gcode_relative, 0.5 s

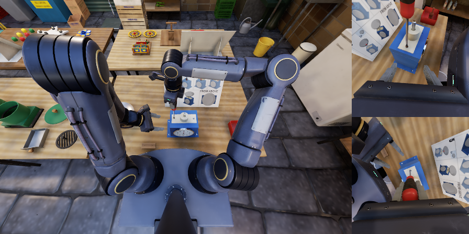R 365 11 312, 0 0 -100, 96 -29 0, 29. L 322 91 185, 21 -66 -72, -95 -30 0, 72. Base. Head 0 62. Camera 37 0 788, 47 0 -88, 0 -100 0

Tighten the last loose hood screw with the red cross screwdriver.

T1 G91 G1 X-0.2 Y0.3 Z-4.0 A-0.1 B-0.1 C-38.5 S0.0
